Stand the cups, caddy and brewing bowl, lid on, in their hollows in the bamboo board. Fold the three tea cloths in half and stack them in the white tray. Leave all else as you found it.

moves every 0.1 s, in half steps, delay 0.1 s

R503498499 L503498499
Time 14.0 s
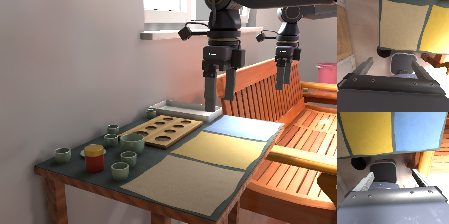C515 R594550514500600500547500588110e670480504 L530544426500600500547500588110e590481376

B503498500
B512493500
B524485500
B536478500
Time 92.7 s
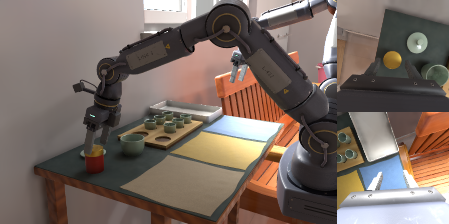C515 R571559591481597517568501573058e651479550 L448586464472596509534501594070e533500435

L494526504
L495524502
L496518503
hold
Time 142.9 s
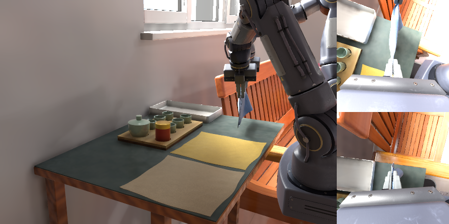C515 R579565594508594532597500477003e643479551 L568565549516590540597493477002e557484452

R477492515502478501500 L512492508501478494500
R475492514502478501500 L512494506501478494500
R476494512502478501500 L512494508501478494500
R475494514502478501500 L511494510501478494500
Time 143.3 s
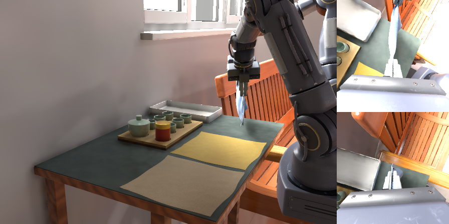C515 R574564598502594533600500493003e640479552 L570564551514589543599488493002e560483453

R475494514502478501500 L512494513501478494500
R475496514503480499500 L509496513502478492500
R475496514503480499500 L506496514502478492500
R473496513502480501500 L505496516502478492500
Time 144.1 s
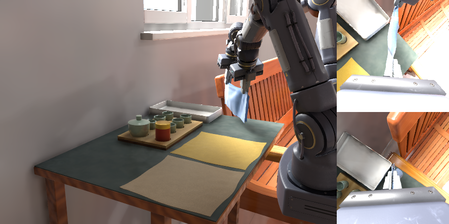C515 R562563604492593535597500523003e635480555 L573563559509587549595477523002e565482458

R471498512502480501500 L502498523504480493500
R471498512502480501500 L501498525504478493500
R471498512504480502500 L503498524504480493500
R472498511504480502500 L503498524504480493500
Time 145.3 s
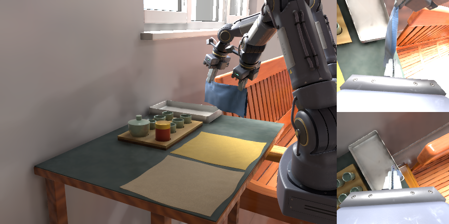C515 R543563614475592532579500562003e625485562 L572563577497580560572460557002e577484470

R465500516501482503500 L488500532507482495500
R462498517503482504500 L483498534508482493500
R464498518504484502500 L482498536508484493500
R462498517502484501500 L479500537507484495500
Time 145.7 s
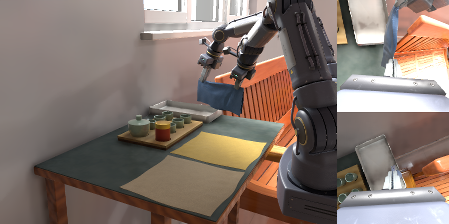C515 R535564618470591529570500571003e620489566 L569563584493577563562454564002e579486476

R461498519501484503500 L478500538507484495500
R461498520503484504500 L477498540509482496500
R461498520504484502500 L477498540509482496500
R461498519502484501500 L478498538509484496500
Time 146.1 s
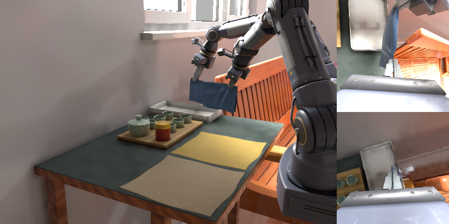C515 R527564622466590527561500579003e614494570 L564564593488574566552448568002e581490482

R460498518501486503500 L477500537509484496500
R458500521501486503500 L474500538508484497500
R454502524502486501500 L469502543508486497500
R452504527502488501500 L463504542507488499500
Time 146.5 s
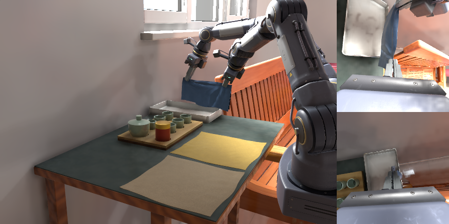C515 R518564627462590523553500585003e607501574 L559564602482571568543443570002e582496490

R452506529503492504500 L460506538507490499500
R457506527501494503500 L462506535505492498500
R461506523502496501500 L465506529
R467506521502496501500 L469506525503498499500
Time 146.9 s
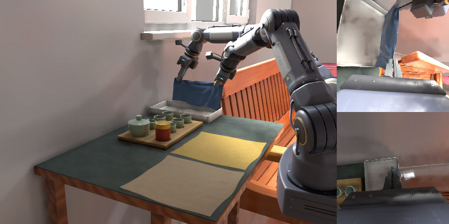C515 R508566634460589522548500588003e597512578 L550566610479569569538441571002e579503496

R478504513 L480504517502498501500
R487500507 L488500510
hold
L499498497
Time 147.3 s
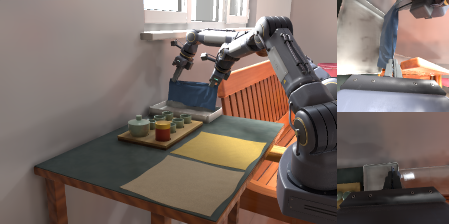C515 R505567636460589521547500588003e593517578 L547567613478569569538440571002e578506498

hold
hold
R501498498
hold
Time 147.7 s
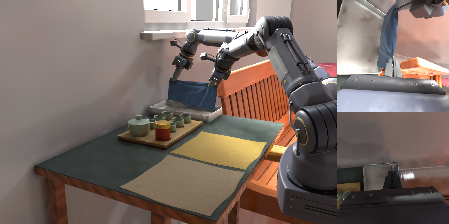C515 R505567636460589522548500588003e593517578 L547567613478569569538440571002e578506498

hold
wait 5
R501502498 L501502498501500498500
R501508498 L501508498
R501518498 L501518498
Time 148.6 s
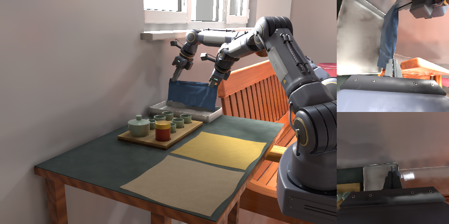C515 R505567636460589522548500588003e593518579 L547567613479569570537440571002e577506499

R502522496 L500524496
R500526496 L498528495
R497524492501500498500 L497526492500502500500
R495520484504500497500 L494520486497502501500
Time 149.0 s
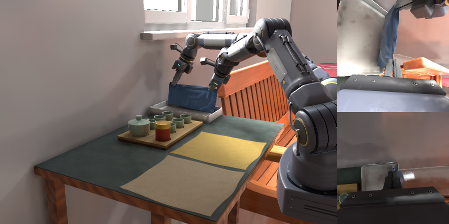C515 R505573636460589522548500588003e593518579 L547573613479569570537440571002e577508500

R491512478505500498500 L491512478497500501500
R489508474505500498500 L490508475496500503500
R490508475506500496500 L489508474496500503500
R488510476506500496500 L488510476495500502500
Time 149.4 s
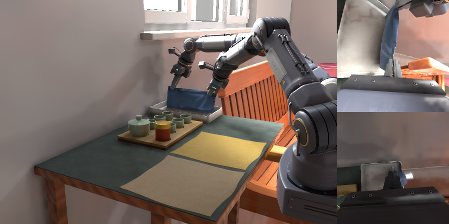C515 R502576632462589525548496588003e592516576 L545576609478570568539442572002e576506498

R489510477506500496500 L489512477494500504500
R489514477 L491514478494500504500
R491516478505500498500 L491516478494500504500
R491518478506500496500 L489518477494500504500
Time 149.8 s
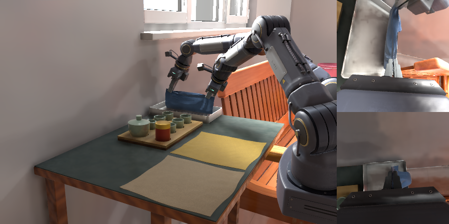C515 R500579628464589528547492588003e590515574 L542579605477572565540446574002e575505497

R489518477506500496500 L491520478492500503500
R491520478505500498500 L490520479492500503500
R491522478505500498500 L490522479493500505500
R492522480505500498500 L491522478493498505500
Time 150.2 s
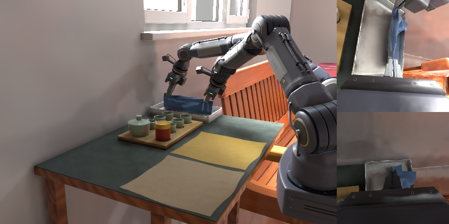C515 R498584623465588532547487587003e587515571 L540584601475575561541451577002e575505497

R490522479504500497500 L491522478494498504500
R490520479504500496500 L490520479494500504500
R490520479506500496500 L490520479493500505500
R492520480505500498500 L492518480493500505500
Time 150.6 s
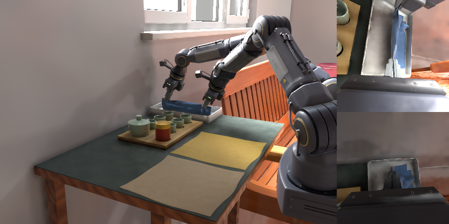C515 R496589620468588535547483587003e584516568 L538589596473577557542456579002e576506498

R492518480505500498500 L492518480494500504500
R493518483505500498500 L491518482494500504500
R493516483505498498500 L493518483494500504500
R495516484504500497500 L495516484494500504500
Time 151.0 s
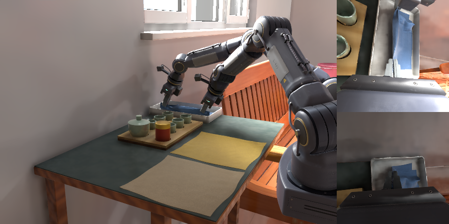C515 R494593616469587538547479586003e581517565 L536593593470579553544462581002e577506498

R497516485504500497500 L494514486495500502500
R495512488504500497500 L495510488496500503500
R497508492 L497506492497500501500
R498502495503500499500 L501502494
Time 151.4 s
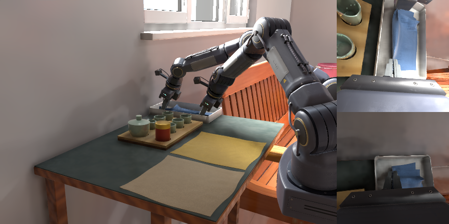C515 R493596614470587540546476586003e579519563 L535596591469580551545465582002e577507499

L500500496
R502498496
hold
hold
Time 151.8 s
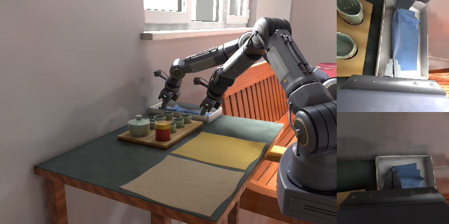C515 R493597613471587541546476585003e579519563 L535596590469581550544465583002e577507499

R501498498500500500519 L501498498500500500520
hold
hold
hold
hold
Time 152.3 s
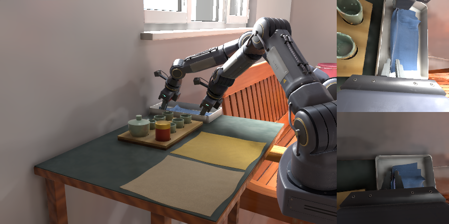C515 R493597614471587540546476585022e579519563 L535596590469581550544465583022e577507499

hold
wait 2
R503492495 L503494495
R504488493 L505488491
R505480489 L506482488
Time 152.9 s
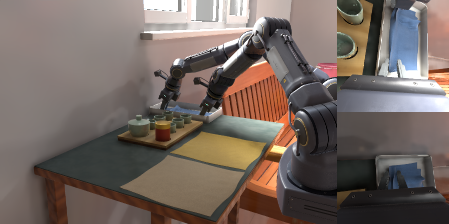C515 R493596613471587540546476585022e579518563 L535595590469581550544465583022e577506498

R508476488 L507480486
R509474487e513484502 L510476485
R510472485500500500503 L511474483
R514468485 L514470482
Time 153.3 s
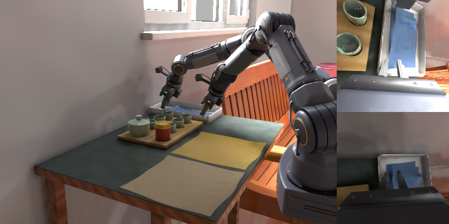C515 R494592611471587540546476585022e581515562 L537592587469581550544465583022e578503496

R516464481500500500505 L516466481500500500505
R521458481 L520460479
R523456480 L523456476499500502507
R521458481 L522460480
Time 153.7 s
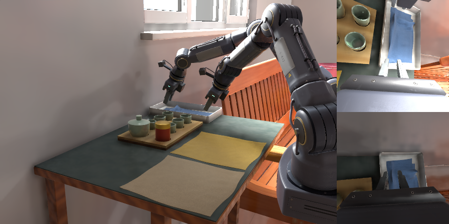C515 R498583607470587540546476585027e587506560 L541583583469581550545466583022e582496490

R520464483500500500503 L520466483500500500508
R513474488 L513476487
R508484493 L507484490
L503492495
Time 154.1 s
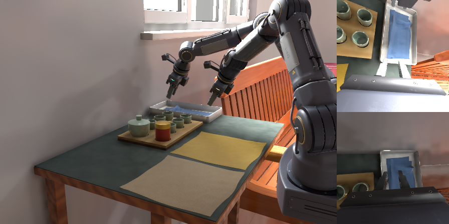C515 R501578605470587540546476585030e590502559 L544578581469581550545466583030e584493486

R502496496
hold
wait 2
R505500503499500502500
R510504507498500504497
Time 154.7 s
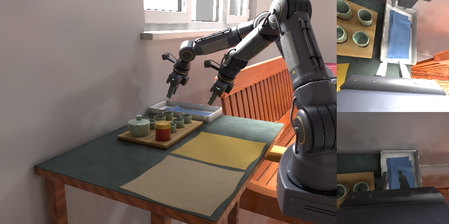C515 R502578605470587540546476586030e590502559 L544578580469581550545466583030e585492486

R519510516496500504500
R527514523493500505500
R533520532489500508500
R539524538487500512490
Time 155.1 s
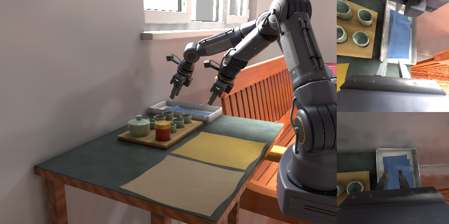C515 R506581610467587536547483587027e595501564 L544578580469581550545466583030e585492486

R542526541487500513500
R543526540487500512497
R537526537488500510500
R534530535488500510500
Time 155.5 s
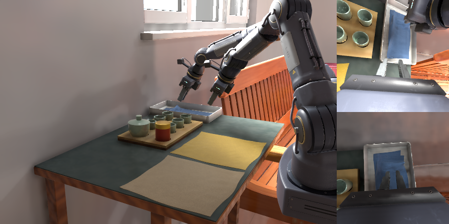C515 R515587619459587528548495588016e603502573 L544578581469581550545466583030e584492486

R520532528
R504534518496498504500
R493532510499498502500
R492530512
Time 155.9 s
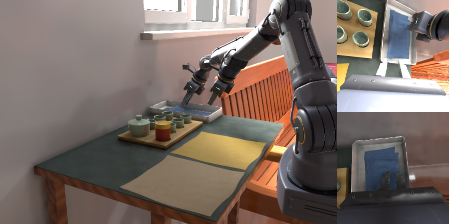C515 R517594624456587524547500588016e605507579 L544578581469581550545466583030e584492486

R486518511
R481508511
R477502511
R475500510
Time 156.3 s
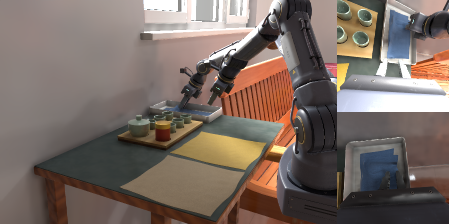C515 R513597626456587524547500588016e602510580 L544578581469581550545466583030e584492486

R475498510
R477496511
R477496511
R477496511
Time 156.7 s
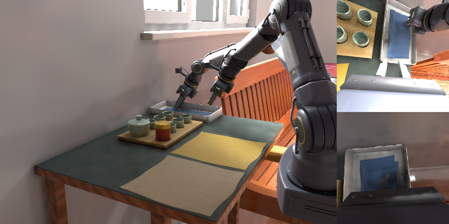C515 R508597629456587524547500588016e597516581 L544578581469581550545466583030e585492486

R477498511
R477498511
R477498511
R477498511
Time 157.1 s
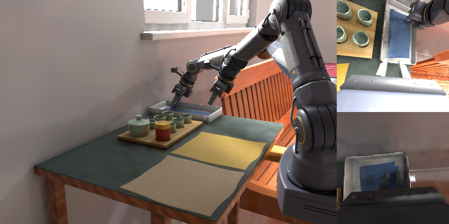C515 R502598632456587524547500588016e593522581 L544578581469581550545466583030e585492486

R477498511
R477496511
R483490507
R490482502
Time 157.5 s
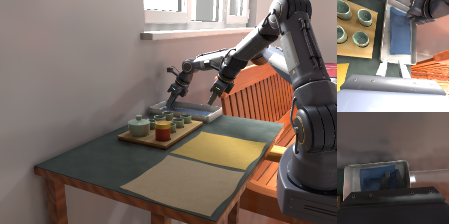C515 R498597635456587524547500588016e589527581 L544578581469581550545466583030e585492486

R500472496
R509468491
R515464488
R519462485500500500504
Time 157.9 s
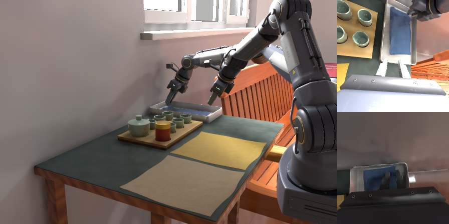C515 R499591634456587524547500588016e591523580 L544578581469581550545466583030e585492486

R522458480
R524460474500500500509
R527458469
R528458467500500500511
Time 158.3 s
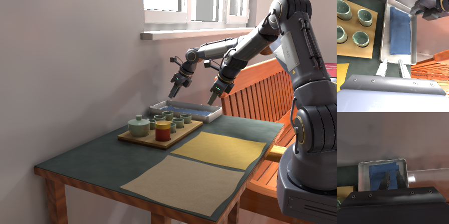C515 R504583629456586524547500588025e597513578 L544578581469581550545466583030e585492486

R527460469
R525466472
R518474478
R510484485
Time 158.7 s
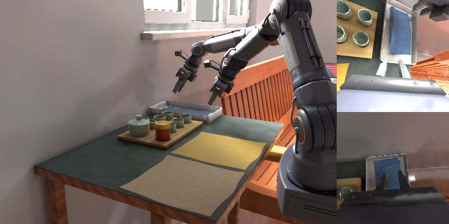C515 R509576624456586524547500588029e602505575 L544578580469581550545466583030e584492486

R505492491
hold
hold
hold
R505496494500504500503 L506496496502502501500
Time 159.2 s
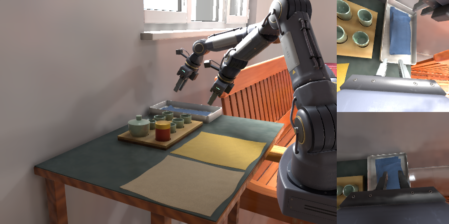C515 R509576623456586524547500588029e603504575 L544578581469581550545466583030e584492486

R512496490498506499506 L512496495500504500505
R523494485499510497500 L522492491501510498500
R534496477498514495511 L531492487499516497510
R544492466496520494500 L542488483499522497500
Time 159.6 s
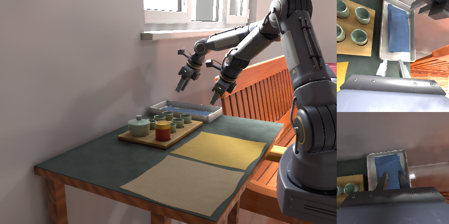C515 R513575620459588526554500584040e605500572 L548577579473581552550465579038e583490483

R553492462495526493505 L551486479499526497507
R557494459495528493500e525466472 L551486474498528499500
R557494455494528495503 L545488469496530498500
R550496454496528496500 L534492464496530500500
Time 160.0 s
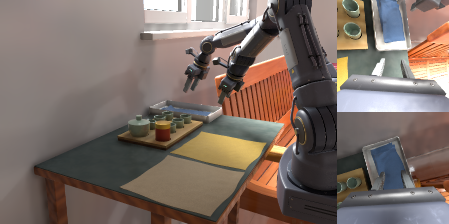C515 R525574612468590529569500573048e610492566 L558575575485582555564466569045e579486476

R548498455496530496500 L524496454496530500500
R541500454496528496500 L514500446495530502500
R538502456497528496500 L502502443493528505503
R536504455496528498500 L494502441493528505500
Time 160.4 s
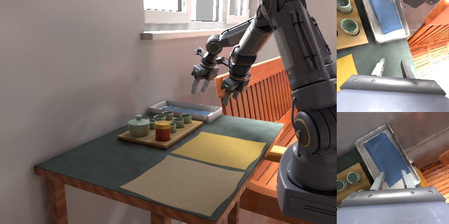C515 R533574603477592533582500557048e613487559 L561574564495584554578470555045e571484466

R534504455496528498500 L493504438493528505500
R534504455496526498500 L491504437495528506500
R533502452498526499500 L493504438494528508500
R534502455498526499500 L493504438494526508500
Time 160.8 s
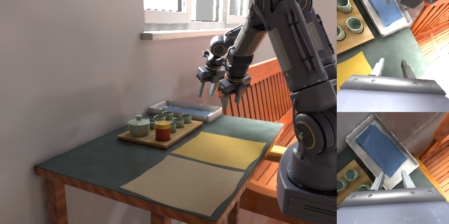C515 R541575594485593535592500540048e616484553 L559575552501586551589476539048e563483456

R534504455496528498500 L491504437495526509500
R534504455496528498500 L491504437496528507500
R535504453498528499500 L491504437496528507500
R535504453498528499500 L491504437495528509500
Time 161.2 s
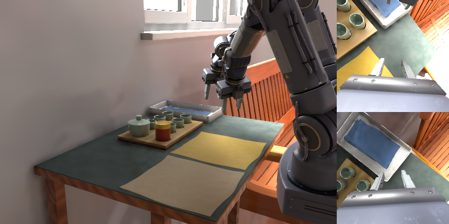C515 R548577584493593535598500520048e618481549 L557577539506588547596483521048e559482445

R532504451496526498500 L491506437497528510500
R529508447496528498500 L486508435498528508500
R525510438497528501500 L481510432498528508500
R520512429497528501500 L474512428498528508500
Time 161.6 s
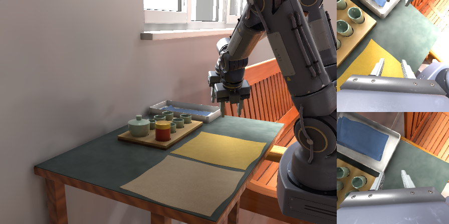C515 R554578573500594534600500500048e619480545 L554578525509589544599489501048e556482435

R516514420497530501500 L468514426499530506500
R509518415496530498500 L463518423499530506500
R508520410496530498500 L459520421501530507500
R507522407497530501500 L458520420501530507500
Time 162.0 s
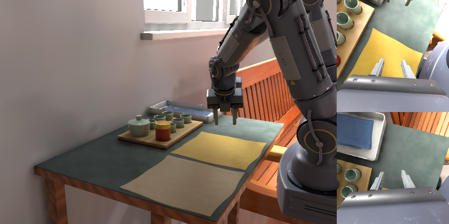C515 R556582556508595532598499478048e614480539 L546582509514590542598494479048e555484423

R506522409499528502500 L459520421501530507500
R505522411497528501500 L458522423499530506500
R504526412497528501500 L461526426500528504500
R503534432497522501500 L468534443500522504500
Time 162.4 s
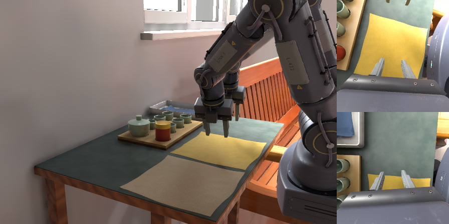C515 R557587537513595529591500459048e608481530 L537587493519590539591498460048e554486415

R502542452497516501500 L477542461500516504500
R500542473 L486540479501510503500
R499540484500504500500 L491538487
R500530491500504500500 L496528491500502500500
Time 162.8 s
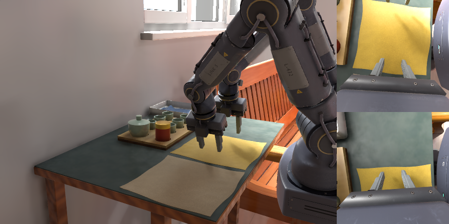C515 R556596530515595527588500452048e601484525 L533596487521590538588500452048e548490414

R500518496 L499518497
R501508498 L500508500
hold
hold
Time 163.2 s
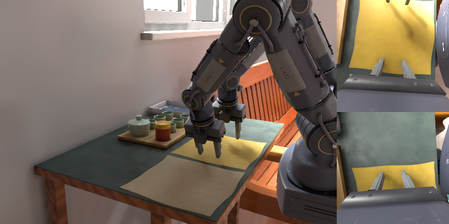C515 R556599529515595527587500451048e599485524 L533598487521590538588500452048e546491414

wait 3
R504500502
hold
L504500502
hold
hold
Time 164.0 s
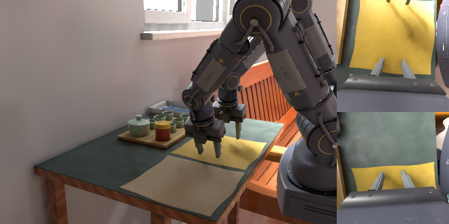C515 R556599529515595527587500451048e599485524 L533598487521590538588500452048e546491414

L502498501499502502500
R502500501 L502500501
R502502501 L500502500500500500500
L503504499
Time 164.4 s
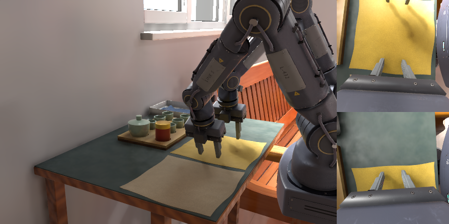C515 R556599529515595527587500451048e599485524 L533599487521590537587500451048e546492414

R502502501 L503504499
L502504501
R502502501 L502504501
R503502499 L502504501
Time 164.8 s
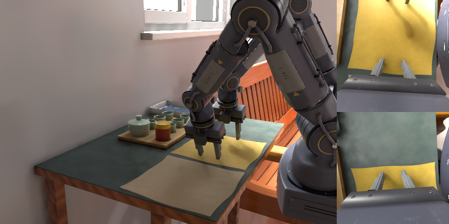C515 R556599529516595527587500451048e599485524 L533600487521590537587500451048e545492415

R503502499 L503504499
R502502501
R502502501 L503504499500500500497
hold
